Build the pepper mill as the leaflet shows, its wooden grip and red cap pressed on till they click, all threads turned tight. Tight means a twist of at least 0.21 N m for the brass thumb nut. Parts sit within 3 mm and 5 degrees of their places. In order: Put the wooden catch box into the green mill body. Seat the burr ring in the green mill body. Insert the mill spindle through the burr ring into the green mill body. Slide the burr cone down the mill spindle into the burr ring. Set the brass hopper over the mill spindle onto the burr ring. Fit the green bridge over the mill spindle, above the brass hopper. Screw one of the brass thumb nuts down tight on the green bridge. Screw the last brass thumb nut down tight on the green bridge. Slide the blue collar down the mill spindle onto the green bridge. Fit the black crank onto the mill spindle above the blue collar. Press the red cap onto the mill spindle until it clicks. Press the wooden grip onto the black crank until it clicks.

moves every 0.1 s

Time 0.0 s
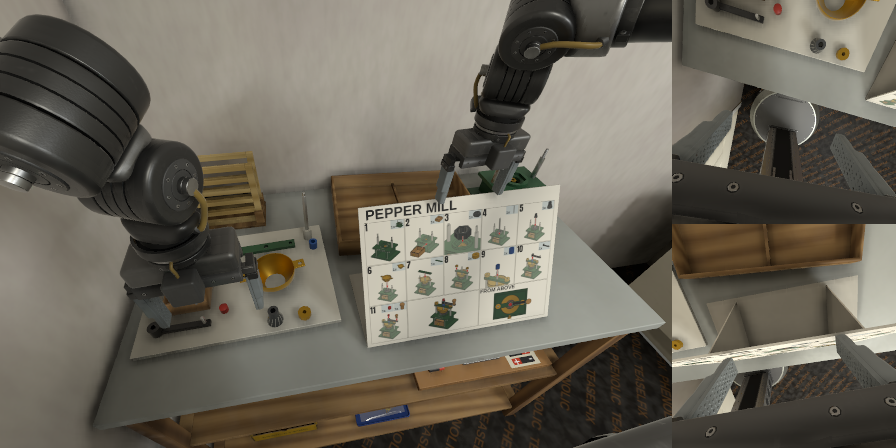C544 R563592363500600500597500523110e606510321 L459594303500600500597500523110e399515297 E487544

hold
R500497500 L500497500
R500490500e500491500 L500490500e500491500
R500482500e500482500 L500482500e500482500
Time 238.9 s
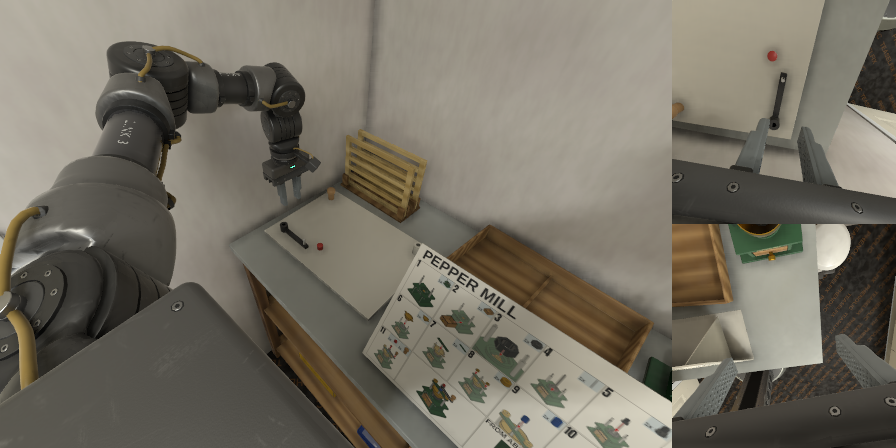C544 R647593255500600500575500433110e638512195 L469635409499600500427499431033e431544367 E542544

L492549512
L493548511501499500500
L494544510501499500500
L495535508
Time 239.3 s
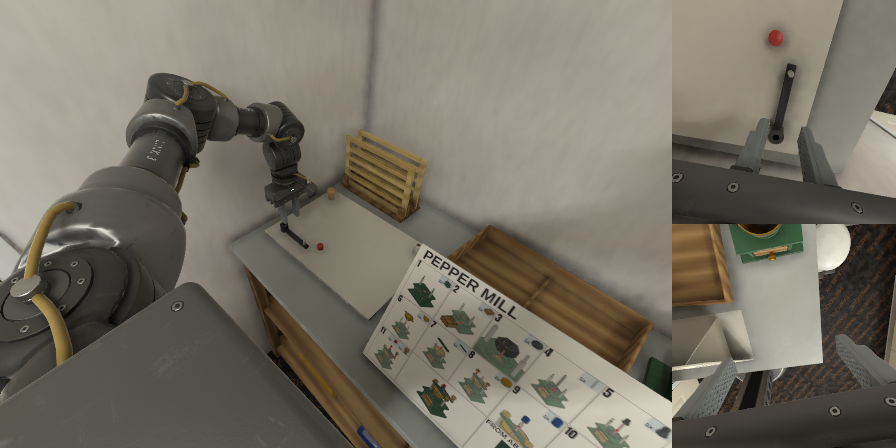C544 R647593255500600500575500433110e638512195 L466655414500600499428499430033e437556369 E542544

L496524506
L498512503
hold
hold
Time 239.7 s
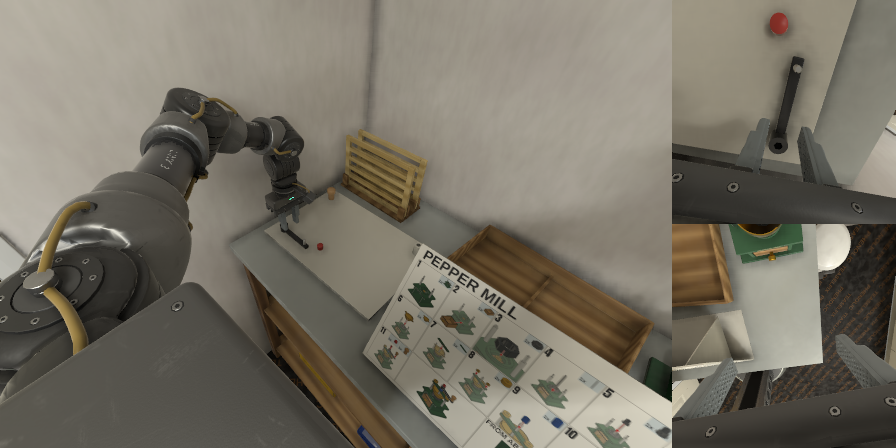C544 R647593255500600500575500433110e638512195 L465662415500600500428500430033e440560369 E542544

hold
hold
L500510500500499500500
L499521500
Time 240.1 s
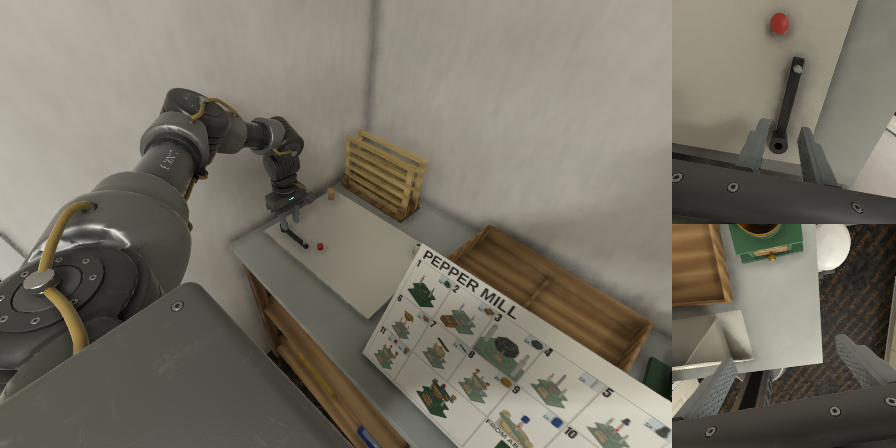C544 R647593255500600500575500433110e638512195 L465663416500600500429500430033e440561369 E542544

L499525500501499500500
L500522501
L501514500500500500500
L500506500
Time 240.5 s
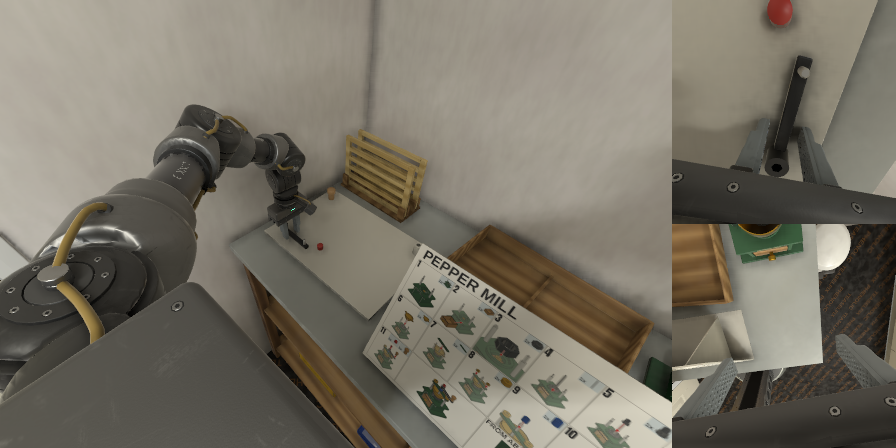C544 R647593255500600500575500433110e638512195 L465672416500600500429500429033e443568369 E542544

hold
hold
L500500500500500500467
L500500500
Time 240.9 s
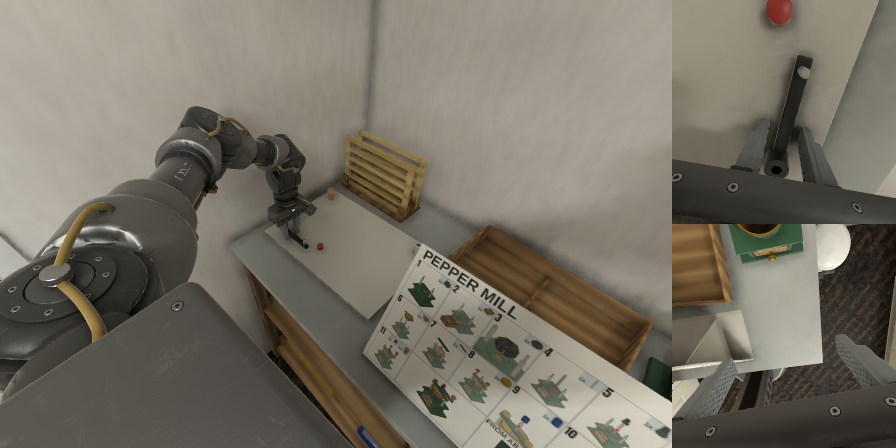C544 R647593255500600500575500433110e638512195 L465673416500600500429500429026e443568369 E542544

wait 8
L500499499
hold
hold
hold
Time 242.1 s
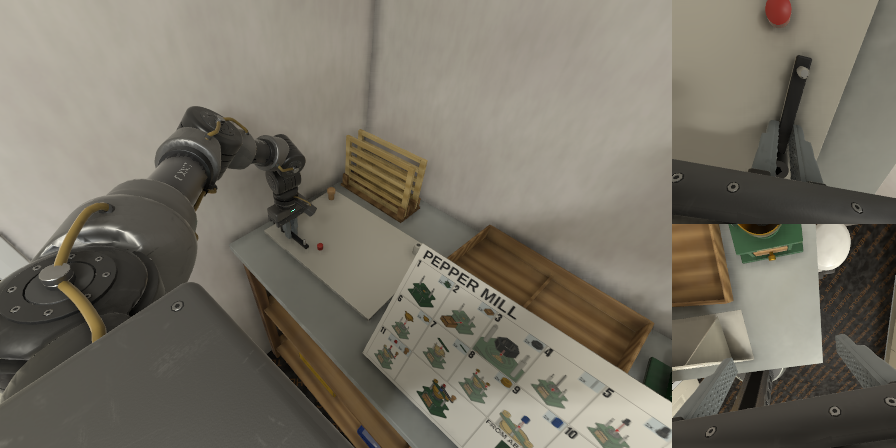C544 R647593255500600500575500433110e638512195 L465673416500600500429500429014e443568369 E542544

L501480500500497500500
L503461501500493500500
L506450502500488500500
L508446502500483500500
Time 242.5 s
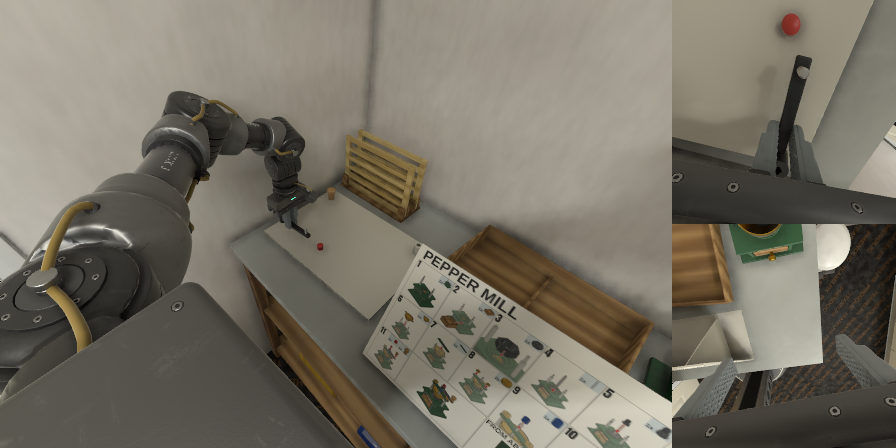C544 R647593255500600500575500433110e638512195 L467660416500600500437500422014e439560369 E542544

L509445502500480500500
L510445502500480500500
L510446503500480500500e502472500
L509446503500480500500e506468499
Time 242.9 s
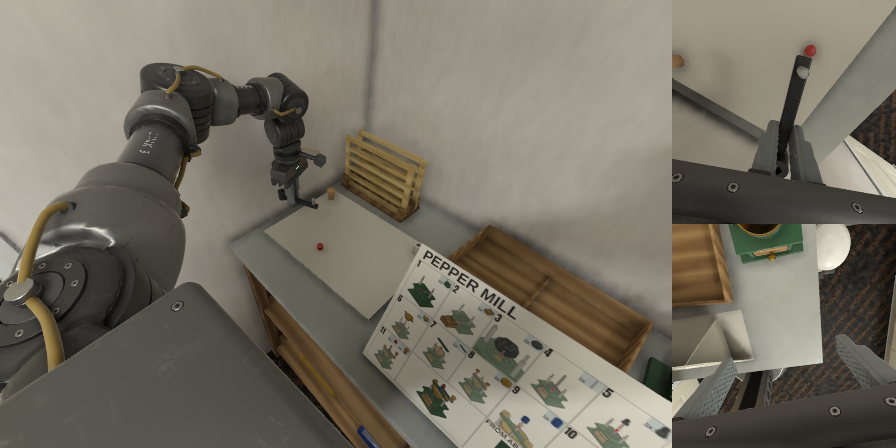C544 R647594255500600500575500433110e638512195 L470637417500600501463501407014e438549369 E542544

L510447503500481500500e510466498
L509450502499482500500e513467497
L507459502500486500500e511471497
L504473501500490500500e508482498
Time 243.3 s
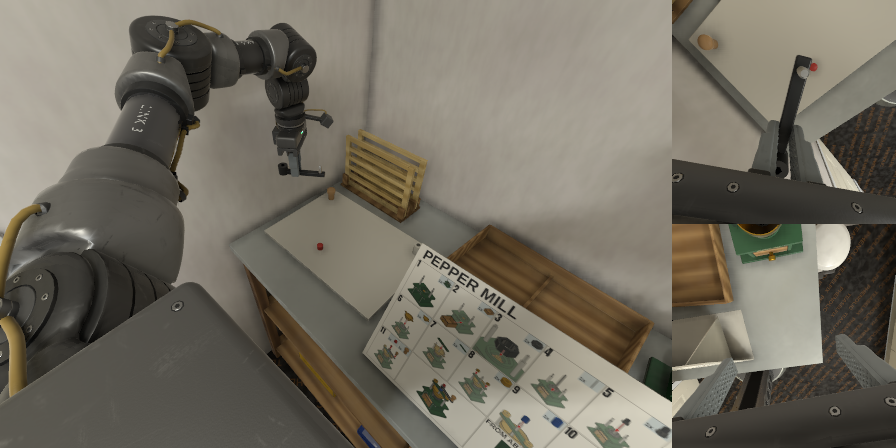C544 R647593255500600500575500433110e637512195 L474615419500600501488501401014e442535368 E542544

L502488500
L501496501
hold
hold
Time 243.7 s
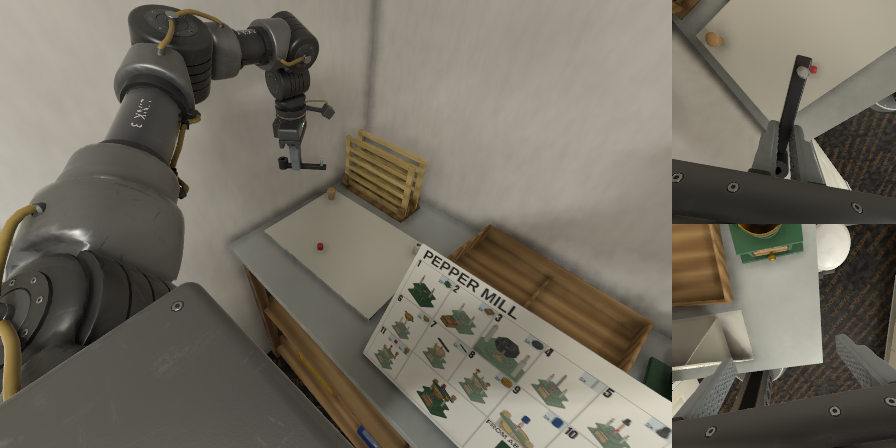C544 R647593255500600500575500433110e638512195 L475612419500600500492500400014e443533367 E542544

L500499499
hold
B500500498
B500500493
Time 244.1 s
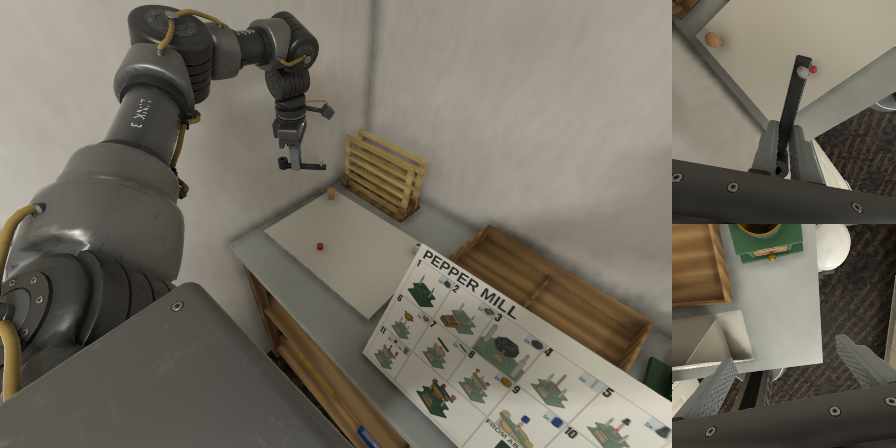C544 R647593255500600500575500433110e638512195 L474612419500600500492500400014e443533367 E542544

B500500485
B500500476
L502498499 B500500468
R502501497 L503498498 B500500461
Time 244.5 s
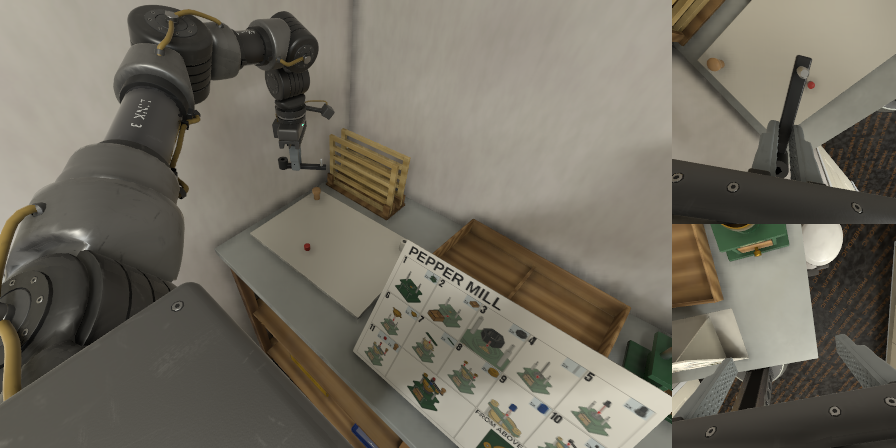C544 R647593255500600500575500433110e638512195 L475612419501600500492500400014e443533367 E542544

B500500455
B500500449
L500499500 B500500443
R500499499 B500500437
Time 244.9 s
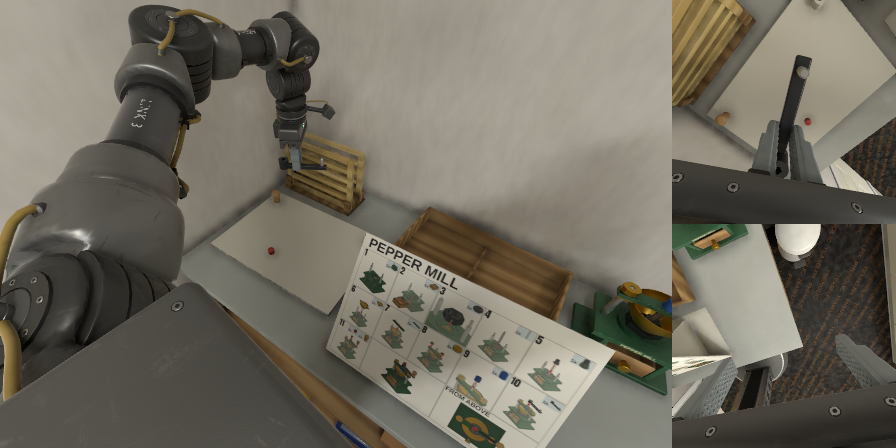C544 R647593255500600500575500433110e638512195 L475612419500600500492500400014e443533367 E542544

L501499499 B500500432
L502498499 B500500428
R500500498 B500500424
B500500422
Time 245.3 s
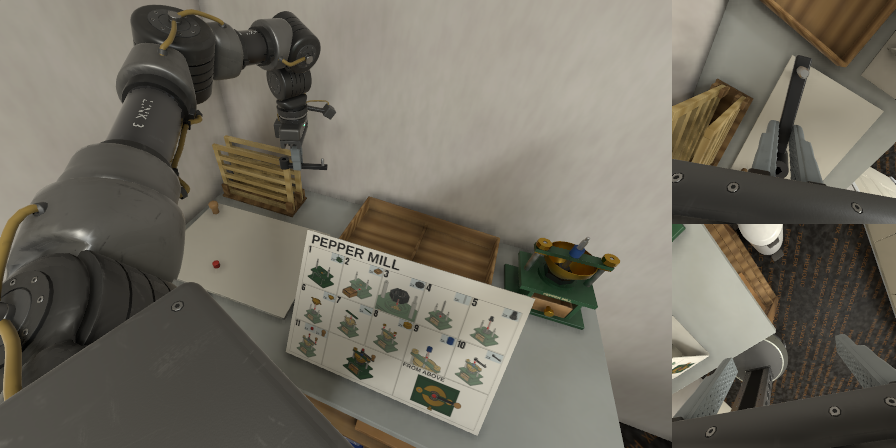C544 R647593254500600500575500433110e638512195 L475612419500600500492500400014e443533367 E542544

B500500420
B500500418
L500499499 B500500417
B500500419
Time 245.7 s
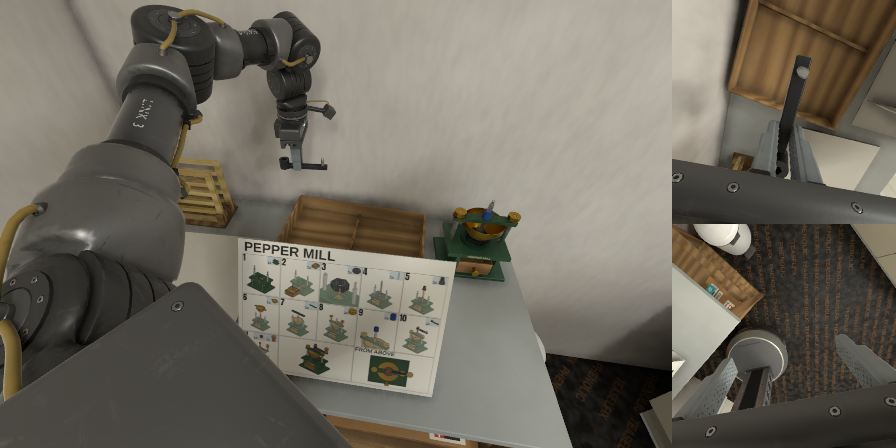C544 R647593254500600500575500433110e638512194 L475612419500600500492500400014e444533367 E542544

B500500420
B500500421
B500500423
B500500426
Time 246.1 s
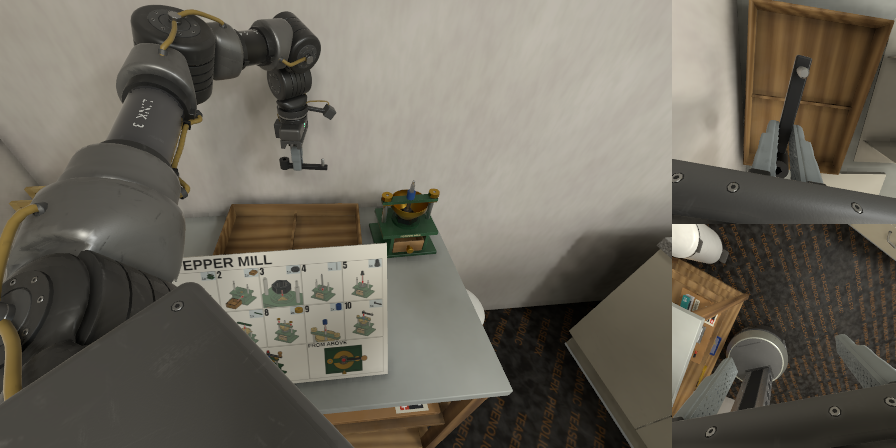C544 R647593254500600500575500433110e638512195 L475612419500600500492500400014e443533367 E542544

B500500431
L499499499 B500500437
B500500442
B500500447
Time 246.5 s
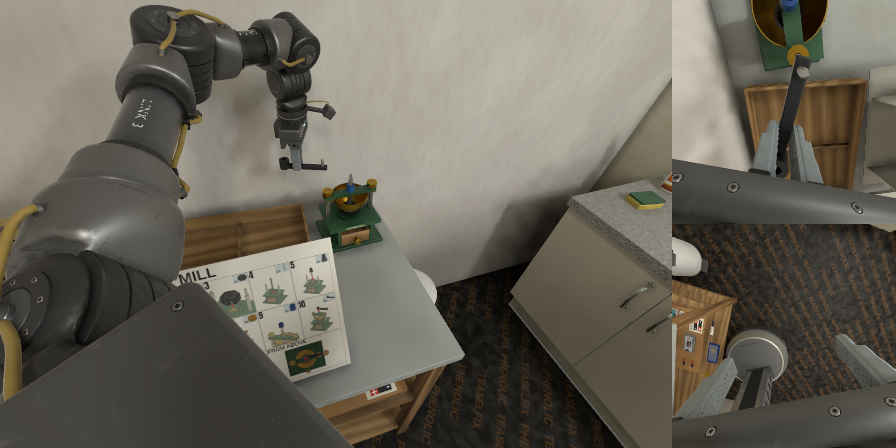C544 R647593254500600500575500433110e637512195 L475612419500600500492500400014e443533368 E542544

B500500454
R499500501 L499499500 B500500461
L499499500 B500500468
L498499500 B500500476
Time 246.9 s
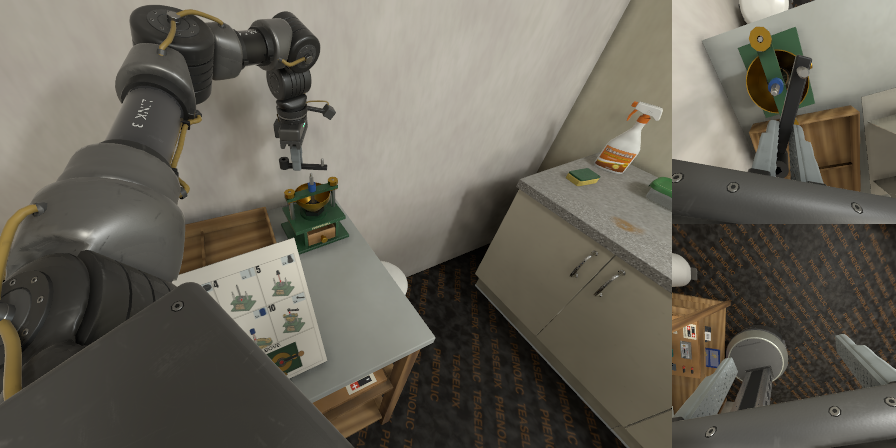C544 R647593255500600500575500433110e637512195 L475612419500600500492500400014e443533368 E542544

B500500484
R499499501 L497499500 B500500493
hold
L499500500
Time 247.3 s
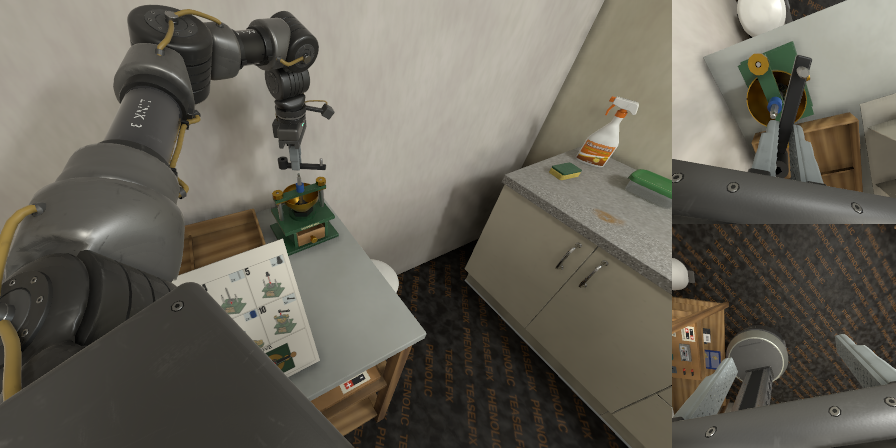C544 R647593255500600500575500433110e638512195 L474612419500600500492500400014e442533368 E542544

hold
hold
hold
L506500505500488500500
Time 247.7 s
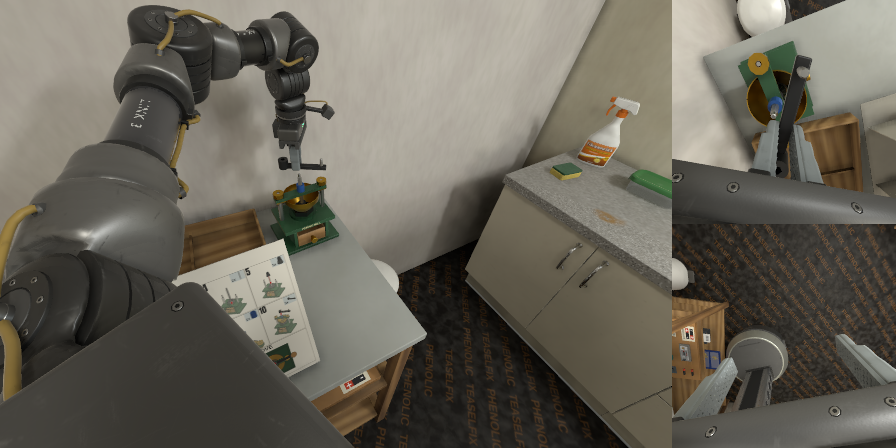C544 R647593255500600500575500433110e638512195 L474612419500600500492500400014e442533367 E542544

L512502511500476500500e525501503
L515503513500471500500e530502503
L515503513500472500500
L512509511500476500500
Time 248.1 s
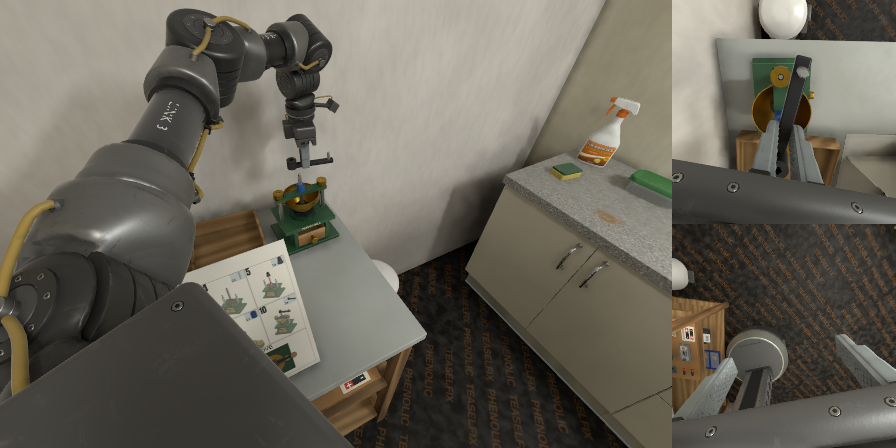C544 R647593255500600500575500433110e638512195 L480614424500600500531500405014e454535369 E542544

L509514508500481500500
L505510504500489500500
hold
hold
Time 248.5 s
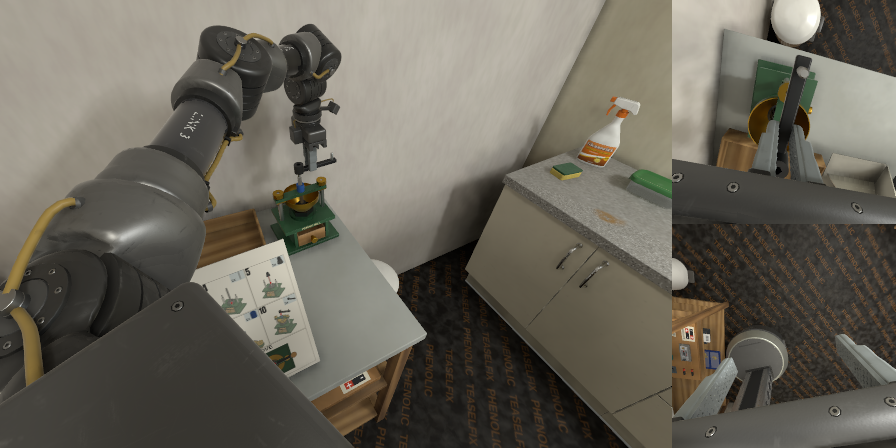C544 R647593255500600500575500433110e638512195 L483618426500600500548500412014e461540369 E542544

hold
hold
hold
hold
L500499500
